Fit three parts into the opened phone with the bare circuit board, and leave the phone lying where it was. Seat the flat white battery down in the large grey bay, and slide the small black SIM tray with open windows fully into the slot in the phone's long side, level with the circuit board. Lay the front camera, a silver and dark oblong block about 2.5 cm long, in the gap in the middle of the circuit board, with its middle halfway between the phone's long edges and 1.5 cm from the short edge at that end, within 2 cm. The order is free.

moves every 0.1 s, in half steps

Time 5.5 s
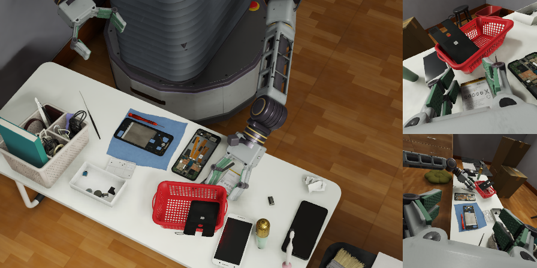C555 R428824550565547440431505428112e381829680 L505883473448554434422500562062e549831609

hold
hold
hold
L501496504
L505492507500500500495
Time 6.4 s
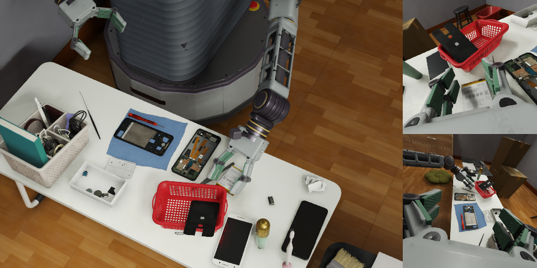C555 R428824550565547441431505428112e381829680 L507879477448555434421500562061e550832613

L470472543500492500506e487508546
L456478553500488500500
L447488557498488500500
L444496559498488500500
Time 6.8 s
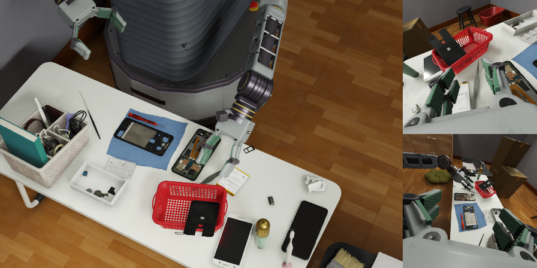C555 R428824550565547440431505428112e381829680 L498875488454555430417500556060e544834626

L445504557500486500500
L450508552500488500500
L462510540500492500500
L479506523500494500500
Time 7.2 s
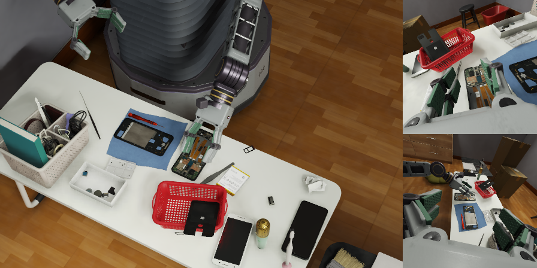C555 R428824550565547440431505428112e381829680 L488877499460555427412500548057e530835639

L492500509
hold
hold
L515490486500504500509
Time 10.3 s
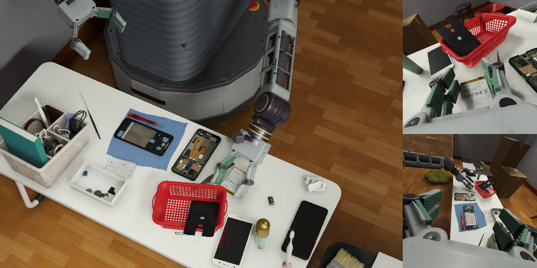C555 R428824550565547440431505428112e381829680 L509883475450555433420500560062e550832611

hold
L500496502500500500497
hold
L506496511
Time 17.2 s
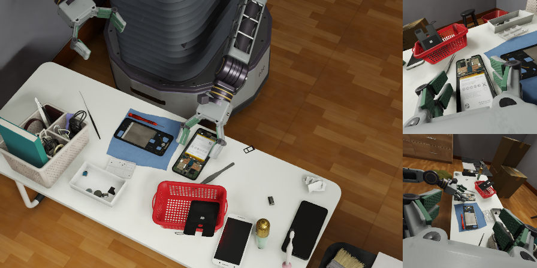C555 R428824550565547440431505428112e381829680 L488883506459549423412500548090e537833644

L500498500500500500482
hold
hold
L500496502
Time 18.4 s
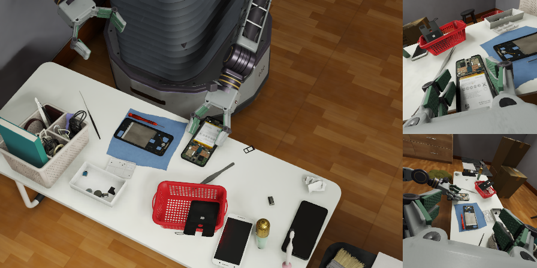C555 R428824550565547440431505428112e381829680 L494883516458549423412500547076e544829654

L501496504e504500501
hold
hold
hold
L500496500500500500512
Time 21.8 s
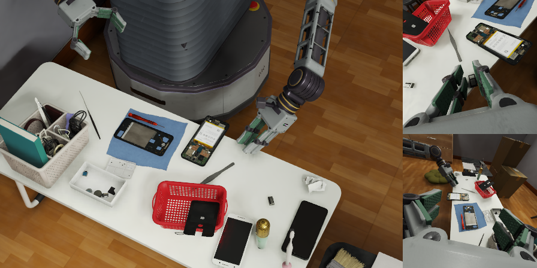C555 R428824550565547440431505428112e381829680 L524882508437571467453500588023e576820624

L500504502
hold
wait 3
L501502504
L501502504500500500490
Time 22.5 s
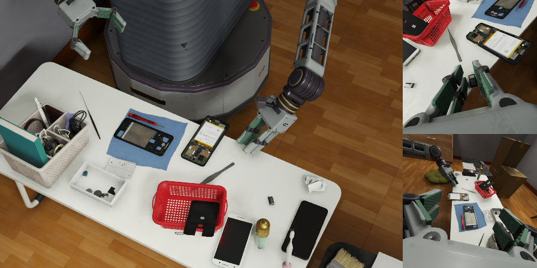C555 R428824550565547440431505428112e381829680 L524882508437570467453500588023e576820624

hold
L501502504
hold
hold
L501500504500500498497
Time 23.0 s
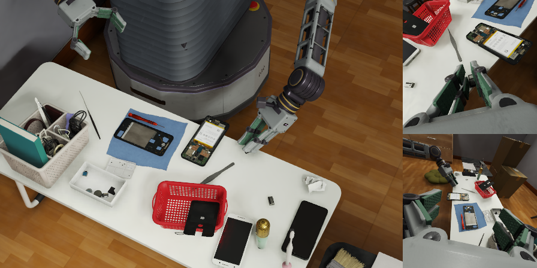C555 R428824550565547440431505428112e381829680 L524883508437570466453500588015e576821624

hold
hold
hold
L501494504
L500486502
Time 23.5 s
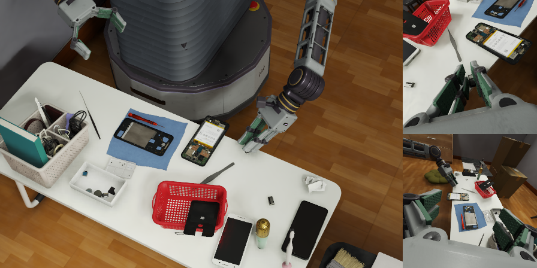C555 R428824550565547440431505428112e381829680 L524882508438571467453500588015e577820624

L496476499500506500500
L493472497500512500500
L485476493500522500500
L479482490500530500500
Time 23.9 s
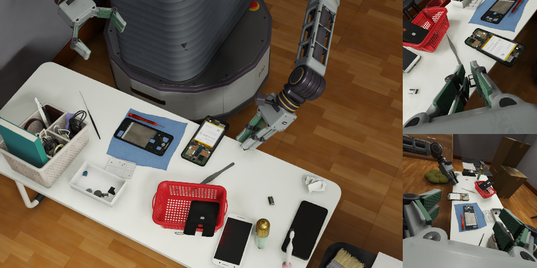C555 R428824550565547440431505428112e381829680 L522878507435571473462500592015e578819620

L476486489500534500500
L474490489500536500500
L474492489500538500500
L476492487500538500500
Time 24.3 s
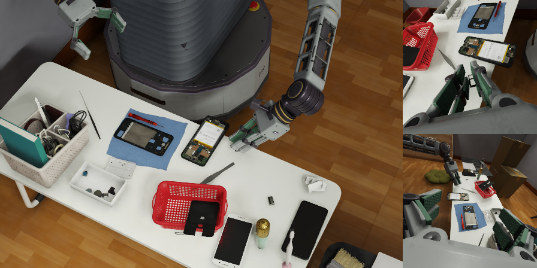C555 R428824550565547440431505428112e381829680 L516877505430571491488500599015e577818606

L476492487500536500500
L474494489500536500500
L476496489500538498500
L476496487498538498500
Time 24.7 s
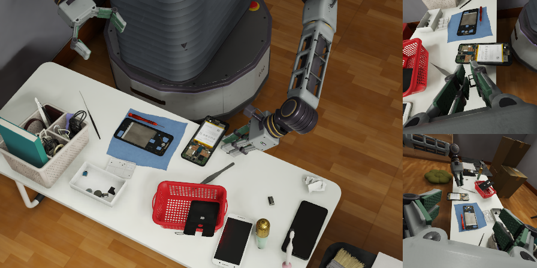C555 R428824550565547440430505428112e381829680 L511876502430571512517500599015e572815591

L476498487498536500500
L474500489500536500500
L474504489500536500500
L476506487498536498500
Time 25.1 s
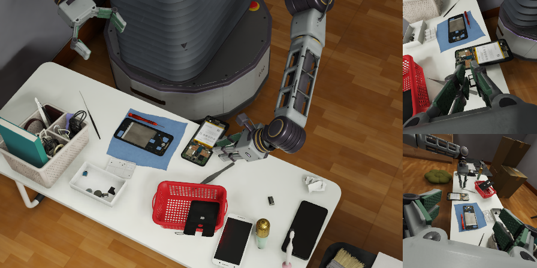C555 R428824550565547440430505428112e381829680 L505877499436570531543500590015e562812577

L476506487498536498500
L478504490500532500500
L483502493500524500500
L491500496498516498500
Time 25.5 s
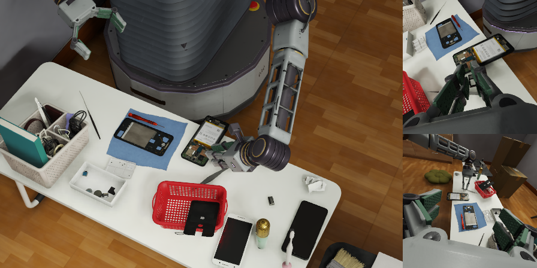C555 R428824550565547440431505428112e381829680 L500879496445570545563500577015e549807565

L496498497498508498500
L498498502
hold
hold
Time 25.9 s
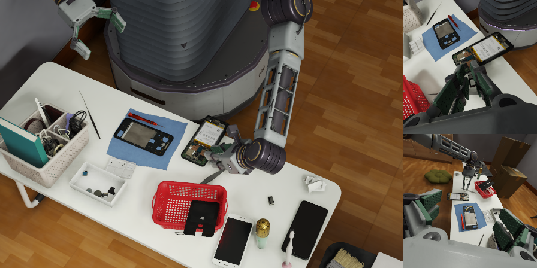C555 R428824550565547440431505428112e381829680 L500880496447571547566500575015e547806563

hold
L496502501
L491510502
L491510502
L498508502
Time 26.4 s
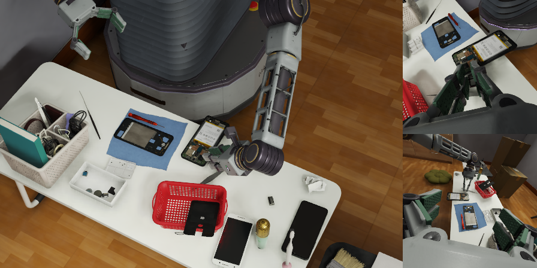C555 R428824550565547440431505428112e381829680 L499882496447571547566500575015e545806562

hold
hold
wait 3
L500498502
L500500502
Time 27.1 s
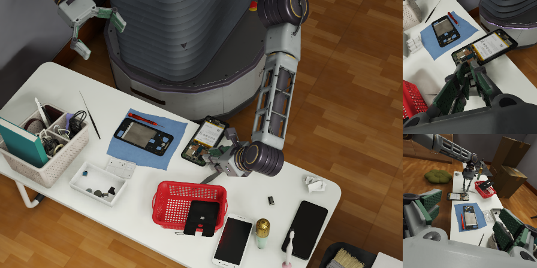C555 R428824550565547440431505428112e381829680 L499883496447571547566500575015e544806562

hold
hold
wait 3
L497496504
L495490505
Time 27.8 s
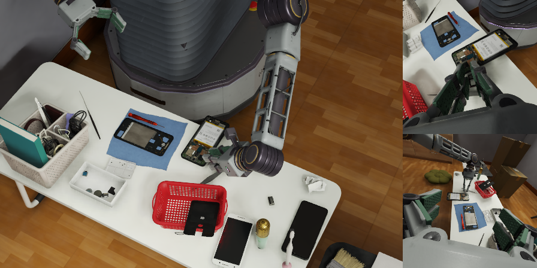C555 R428824550565547441431505428112e381829680 L499883496447571547566500575015e544806562

hold
hold
hold
L500496502498500500500
L497496504496500497500
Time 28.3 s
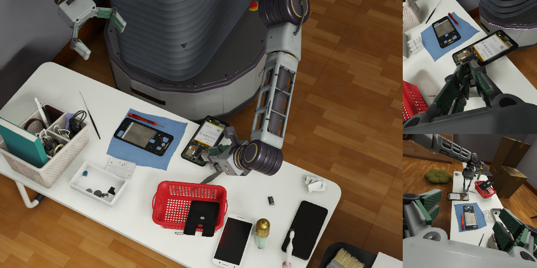C555 R428824550565547440431505428112e381829680 L498882496447571546566500575015e545807563

hold
L495494503
L495496505
L495496505
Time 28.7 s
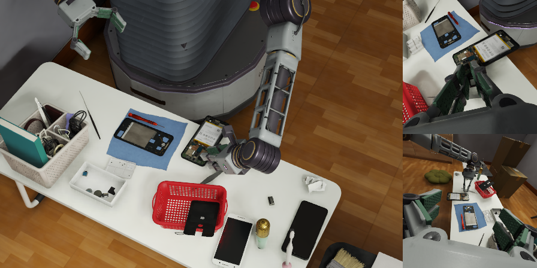C555 R428824550565547440431505428112e381829680 L497882496448572546566500575015e546807564

hold
hold
hold
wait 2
L500496502502496500500
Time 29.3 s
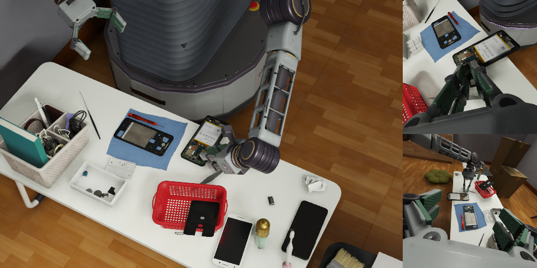C555 R428824550565547440431505428112e381829680 L497882497448572546566500575015e546808564

L500496500502492502500
L498496500502488502500
L498496500502488502500
L498496500500490502500
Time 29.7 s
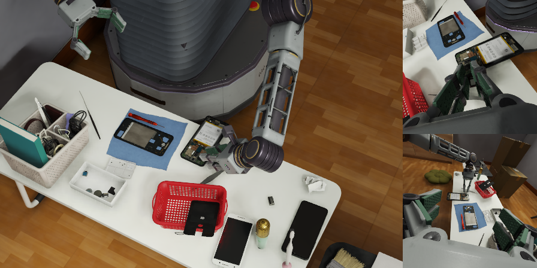C555 R428824550565547440431505428112e381829680 L497882496443570542559500580015e547809565

L496496501500492500500
L495496505500490500500
L495496507500488500500
L496496509500490500500
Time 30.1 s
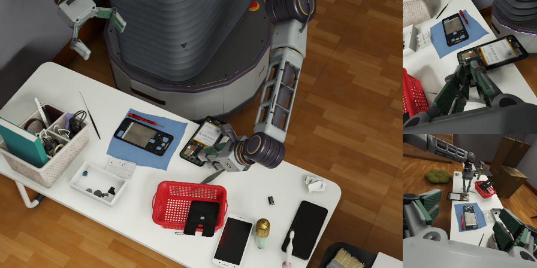C555 R428824550565547440431505428112e380829680 L496882497440570538553500585015e550811569

L494496509500494500500
L493496507500494500500
L493496505500494500500
hold
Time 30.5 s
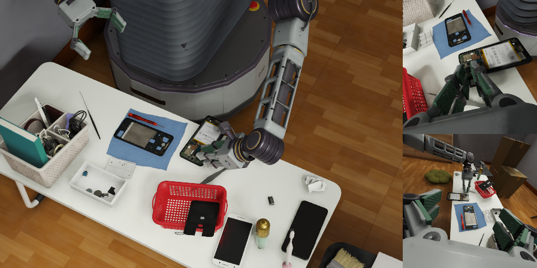C555 R428824550565547440431505428112e381829680 L495882498438571535549500587015e552813572

hold
hold
L499496504
hold
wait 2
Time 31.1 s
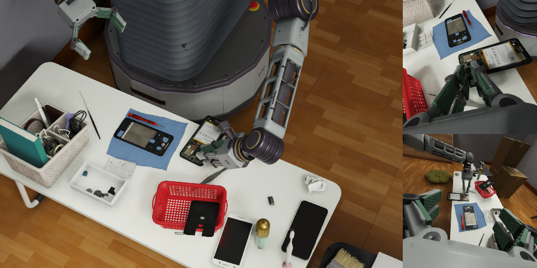C555 R428824550565547440431505428112e381829680 L495882498438570535549500587015e552813572

L500496500500500500512
hold
L500496502
hold
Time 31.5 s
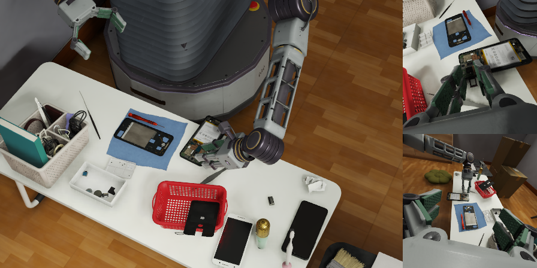C555 R428824550565547440431505428112e381829680 L495882498438570535549500587027e552813572

L500492502
L500486502
L500482502498498500507
L497476504500492500500
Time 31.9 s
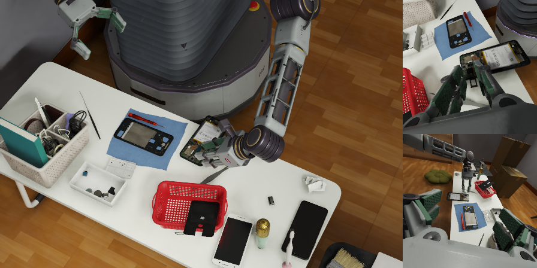C555 R428824550565547441431505428112e381829680 L495880498438571534548500588030e553813573

L495476503500484502514
L493484505500476502500e527510529
L493492507502470502507e528514536
L491494506502466502500
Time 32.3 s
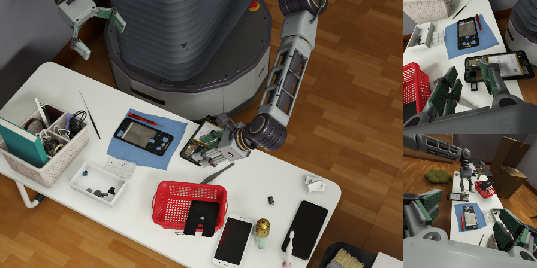C555 R428824550565547441431505428112e381829680 L493877499432570522530500595048e559815579

L491498506500466502507
L491496506499466504500
L491496504501464504507
L491496504502464502500
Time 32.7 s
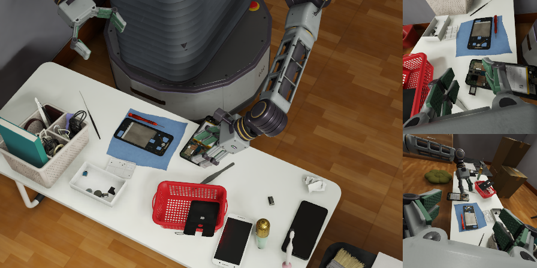C555 R428824550565547441431505428112e381829680 L491877500427568503504499600062e564819591

L491498506500464502507
L493498507497464504500
L493496507499464504507
L491496506500466502500
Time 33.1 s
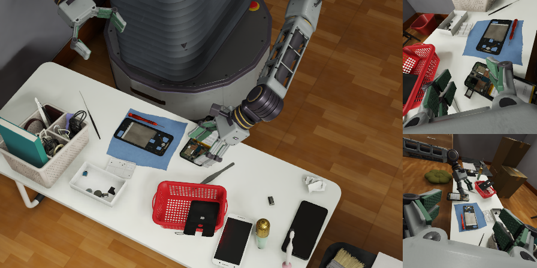C555 R428824550565547441431505428112e381829680 L490877501428567483476500597076e566823602

L491496504500466502507
L491498506500464502500
L491498506498464502508
L493496507498464502500
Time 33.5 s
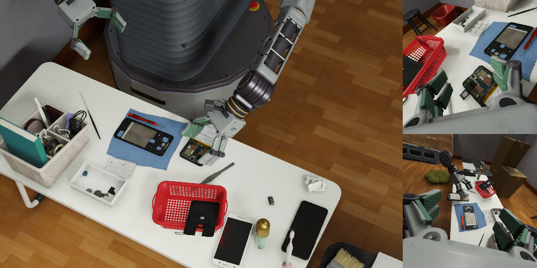C555 R428824550565547441431505428112e381829680 L488877502434566464451500587091e565826613

L493496505497466504508
L491498504498466502500
L491498506498464502507
L493496507498464502500
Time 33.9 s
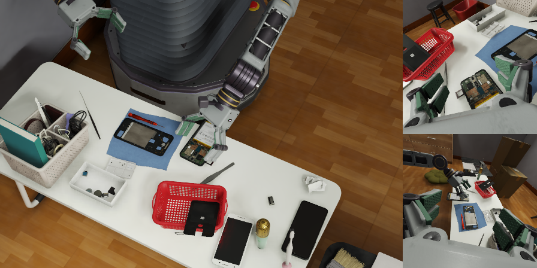C555 R428824550565547441431505428112e381829680 L486877503445564446430500571105e557830625

L493496505498466502504
L493496505498466502500e428516548
L495496505498472502500
L495496503498480500500e435508533
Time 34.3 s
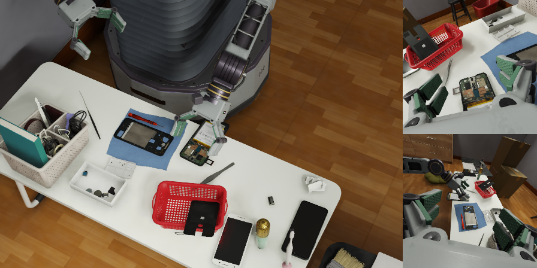C555 R428824550565547440431505428112e381829680 L485877503458563434416500554108e543834635

L497498504500488500500
hold
hold
hold
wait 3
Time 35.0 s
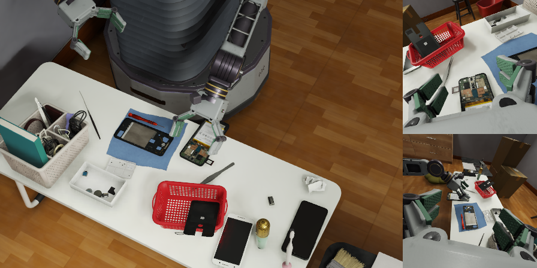C555 R428824550565547440431505428112e381829680 L485877504460563433414500551108e537834638

L503504494e485502495
L505512487e477504492
L505522483502500502500e474504487
L505526483e472504485
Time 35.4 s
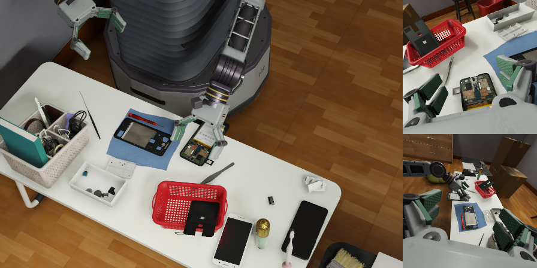C555 R428824550565547440431505428112e381829680 L486880501460563434414499551108e534835636

L506524489e476502489
L503516494500500502500e479502494
L500510500
L500504500
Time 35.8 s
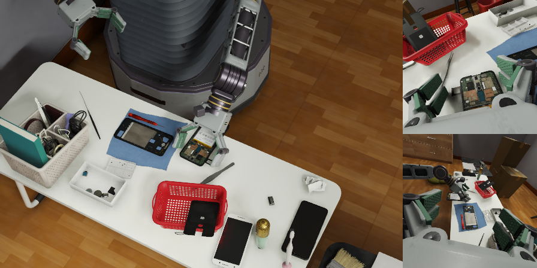C555 R428824550565547440431505428112e381829680 L487885499459563434414498551108e530835635

hold
hold
hold
L501498504502500500491
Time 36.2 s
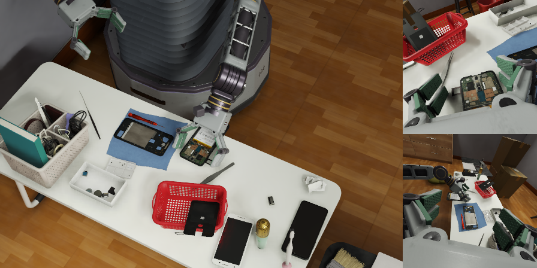C555 R428824550565547440431505428112e381829680 L487885499460563433414498551108e530835635

L500496508502500500483
L498496510
L494496511500500502483
L494500511
